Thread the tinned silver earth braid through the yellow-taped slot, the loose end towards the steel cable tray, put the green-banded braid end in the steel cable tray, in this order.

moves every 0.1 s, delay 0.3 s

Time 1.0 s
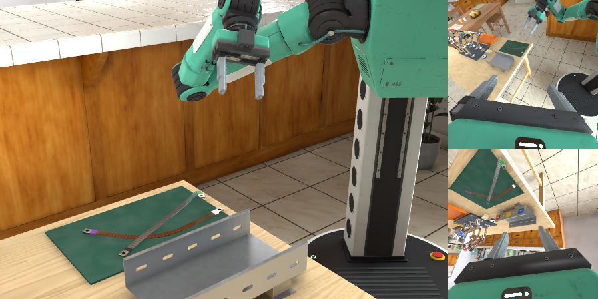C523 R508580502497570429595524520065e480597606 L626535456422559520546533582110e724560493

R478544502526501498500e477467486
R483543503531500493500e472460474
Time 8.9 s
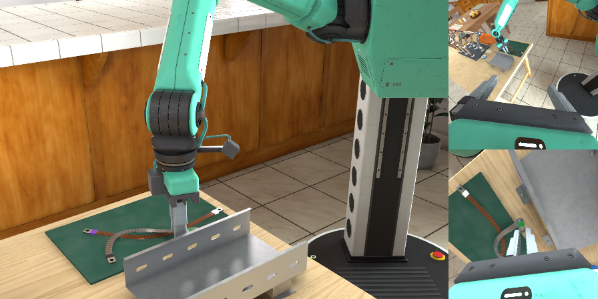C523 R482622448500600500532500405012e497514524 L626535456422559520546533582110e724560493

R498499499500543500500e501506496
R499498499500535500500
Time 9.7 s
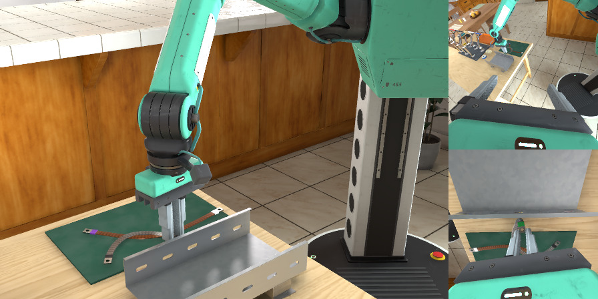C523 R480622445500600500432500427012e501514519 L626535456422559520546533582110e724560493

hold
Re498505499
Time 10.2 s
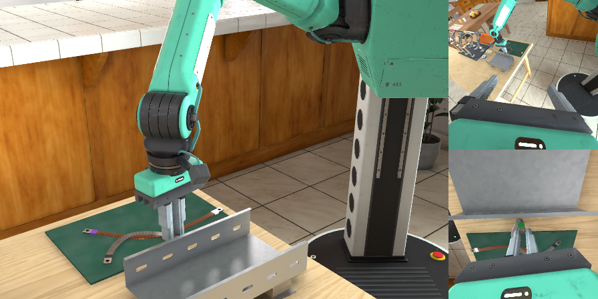C523 R480622445500600500431500427012e501514519 L626535456422559520546533582110e724560493

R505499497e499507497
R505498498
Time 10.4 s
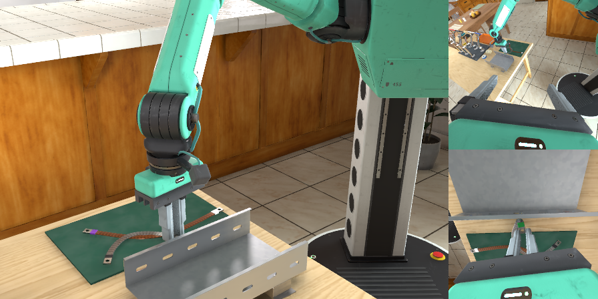C523 R480622445500600500431500427012e500515520 L626535456422559520546533582110e724560493

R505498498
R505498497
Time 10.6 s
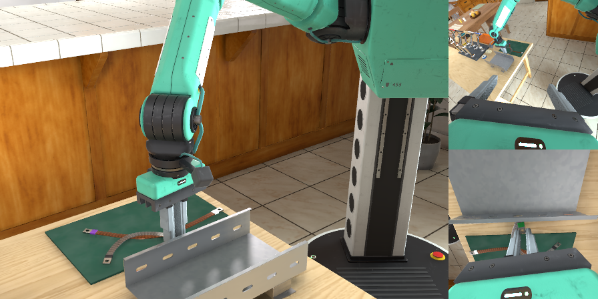C523 R480623444499600500431499427012e500516520 L626535456422559520546533582110e724560493

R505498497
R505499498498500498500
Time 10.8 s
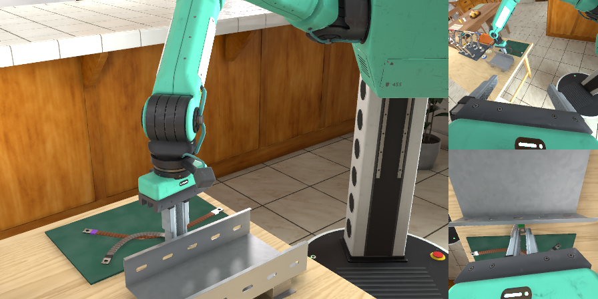C523 R481623443499600500431499427012e500516520 L626535456422559520546533582110e724560493

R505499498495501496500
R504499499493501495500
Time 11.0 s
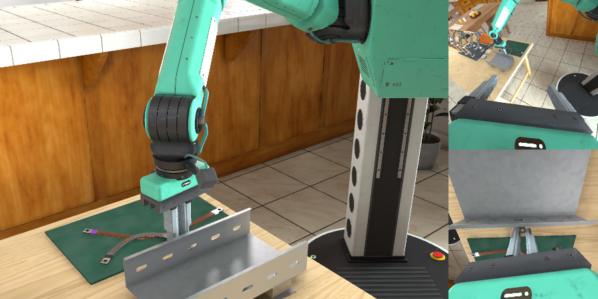C523 R482622442499600500431499427012e500516519 L626535456422559520546533582110e724560493

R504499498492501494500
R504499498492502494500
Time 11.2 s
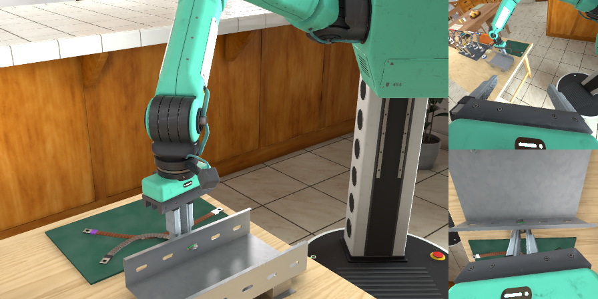C523 R483623442501600498431499428012e500516519 L626535456422559520546533582110e724560493

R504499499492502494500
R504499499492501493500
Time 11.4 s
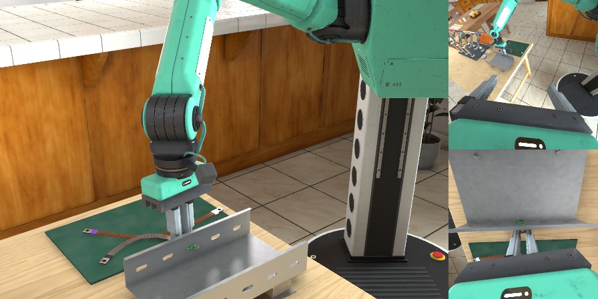C523 R484623441505600492430498428012e498517521 L626535456422559520546533582110e724560493

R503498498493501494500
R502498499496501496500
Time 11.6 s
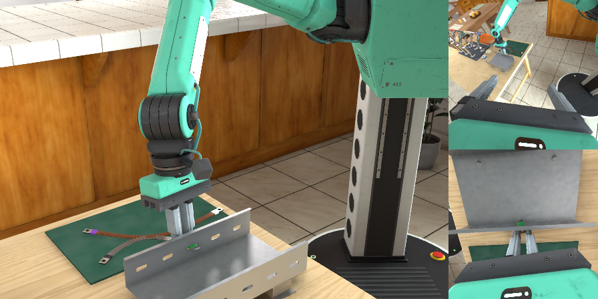C523 R485623440510599486429497429012e495517524 L626535456422559520546533582110e724560493

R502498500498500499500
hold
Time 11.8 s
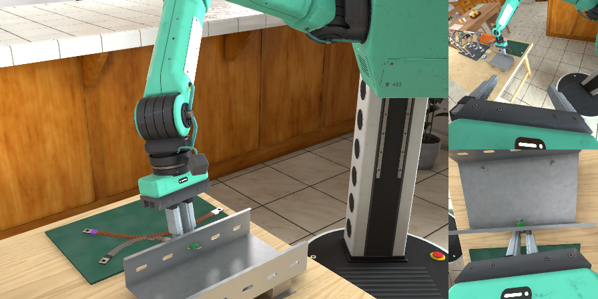C523 R485623440515597481429497430012e492519527 L626535456422559520546533582110e724560493

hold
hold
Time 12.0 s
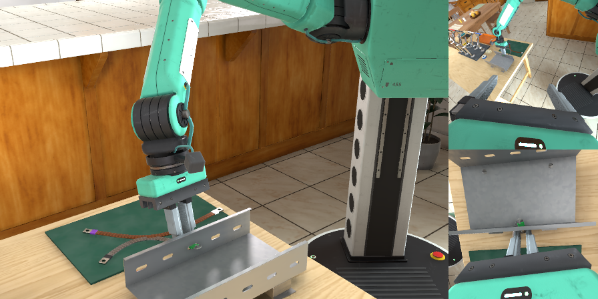C523 R485623440517596479428497430012e490520529 L626535456422559520546533582110e724560493

hold
R501498501500500500509
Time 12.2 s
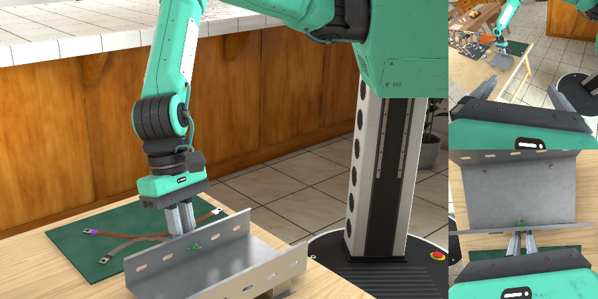C523 R485623440517596478428497430012e490520529 L626535456422559520546533582110e724560493

hold
hold
hold
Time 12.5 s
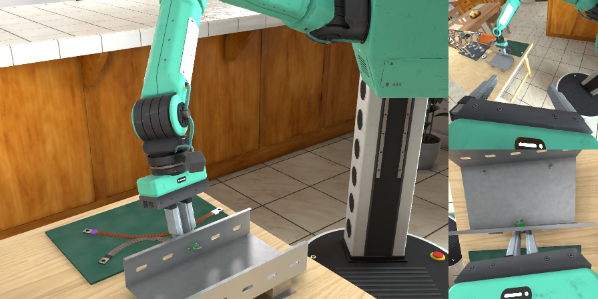C523 R485623440517596478428497430012e490520529 L626535456422559520546533582110e724560493

hold
hold
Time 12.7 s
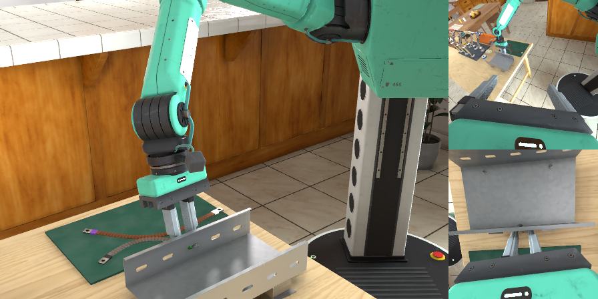C523 R485623440517596478428497430021e490520529 L626535456422559520546533582110e724560493

R500498505499502500500
R500498510498504499500
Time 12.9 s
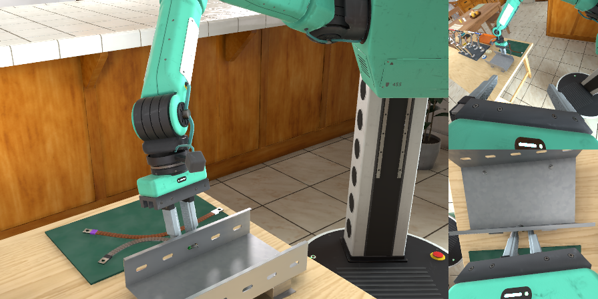C523 R485623440517596478428497430021e490520529 L626535456422559520546533582110e724560493

R503500513496509496500
R505503515494514494500
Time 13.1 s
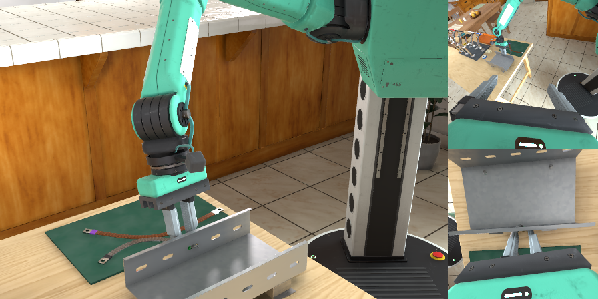C523 R485623440517596478428497430021e490520529 L626535456422559520546533582110e724560493

R506506515493516493500
R507507513493516494500
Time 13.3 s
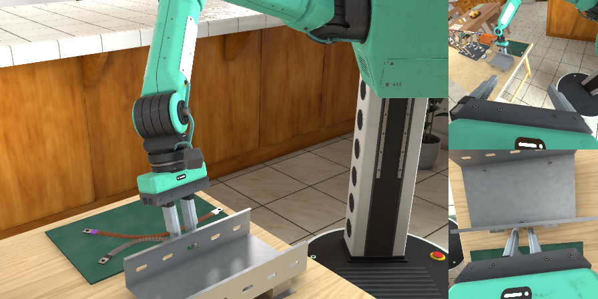C523 R485623442517595476425496434021e489519531 L626535456422559520546533582110e724560493

R507511508494514495500
R507512503495511496500
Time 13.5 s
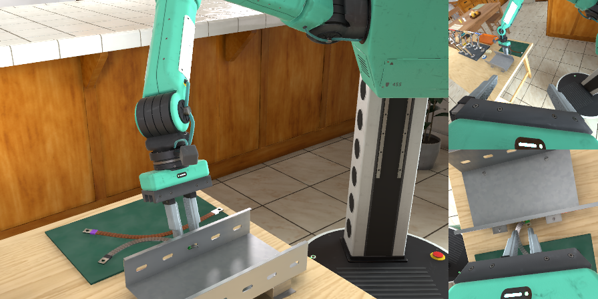C523 R486625445519593469418497443021e486518536 L626535456422559520546533582110e724560493

R505511500497507497500
R503507499
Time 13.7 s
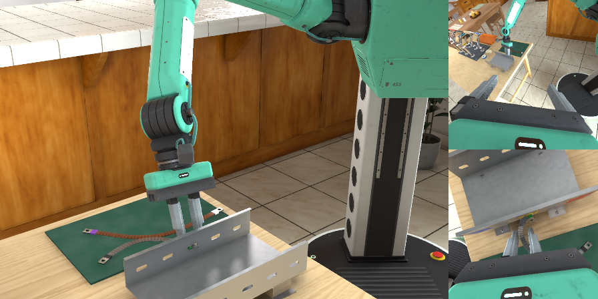C523 R488627447519591462412499453021e484517540 L626535456422559520546533582110e724560493

R501502499
hold
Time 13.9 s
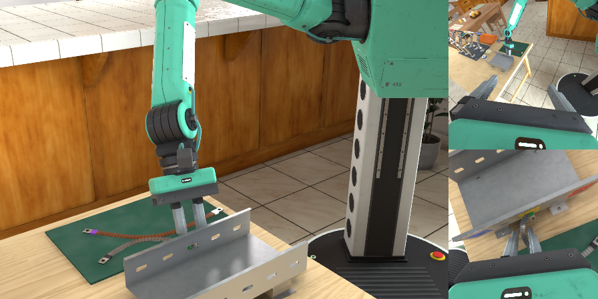C523 R489630448519589458409500460021e483518540 L626535456422559520546533582110e724560493

hold
R501498501499500500479
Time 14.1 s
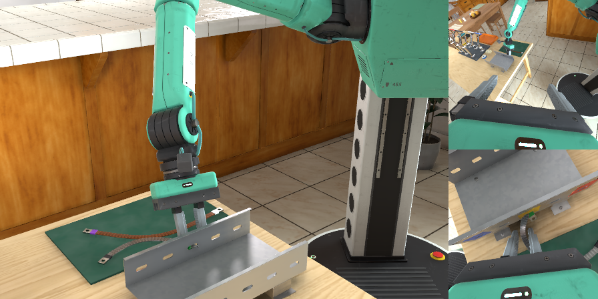C523 R489631447519588457408500461021e483520540 L626535456422559520546533582110e724560493

hold
hold
hold
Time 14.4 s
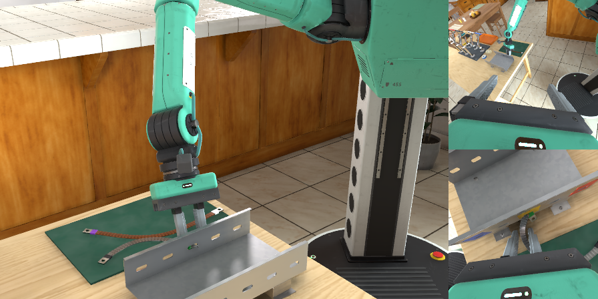C523 R489631447519588457408500460021e483520540 L626535456422559520546533582110e724560493

hold
hold
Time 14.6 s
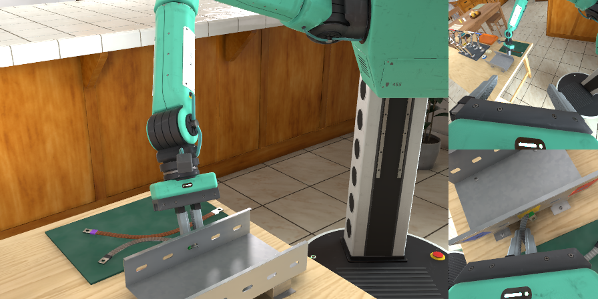C523 R489631447519588457408500461001e483520540 L626535456422559520546533582110e724560493

R500496501504501501500
R499494502507502503500
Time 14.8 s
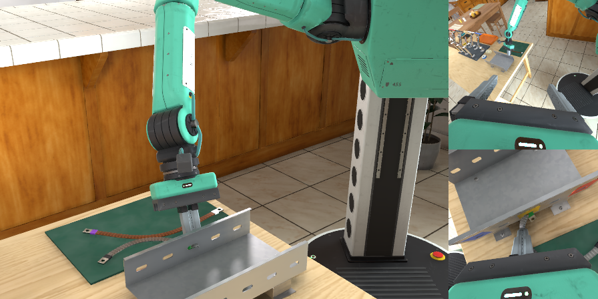C523 R489631447519588457408500460000e483520540 L626535456422559520546533582110e724560493

R499491501509502504500
R498490500511502505500
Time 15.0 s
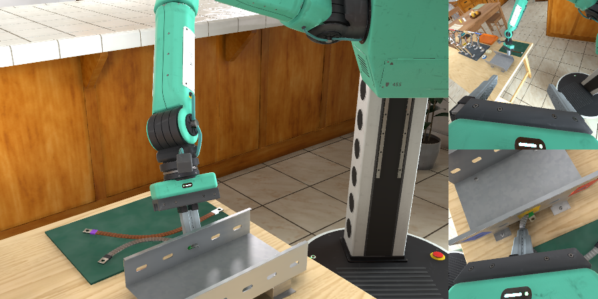C523 R489631447519588457408500460000e483520540 L626535456422559520546533582110e724560493

R497490498512501505500
R498491497511499505500
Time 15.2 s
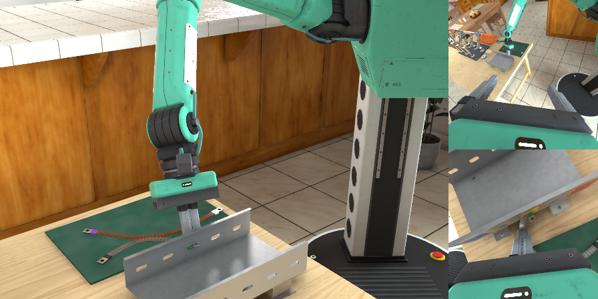C523 R489630447516591461408500462000e486517537 L626535456422559520546533582110e724560493

R498492496511497504500
R498492495510496504500
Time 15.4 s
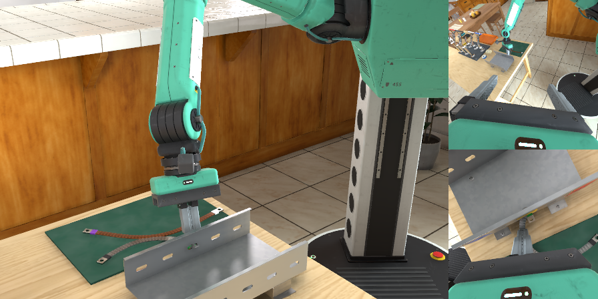C523 R488628447513594468407500463000e490513533 L626535456422559520546533582110e724560493

R499493494509494504500
R500493493508493504500e511508483
